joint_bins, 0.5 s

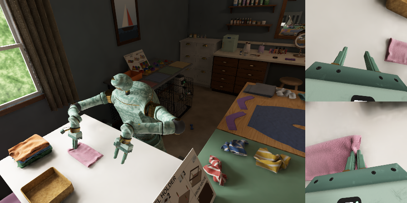R joints 100 37 -74 104 102 -107 98, 623 -148 19, 35 8 -93, 0 -100 -8, 7. L joints 133 65 -101 119 112 -87 82, 572 274 97, 44 -13 -89, -1 -99 14, 51. Torso joints 137. Base. Camera 1053 935 920, -69 -54 -49, -59 81 -6

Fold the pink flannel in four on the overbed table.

129 126 127 127 129 127 131 10 128 128 128 128 128 128 128 119 128 128 128 128
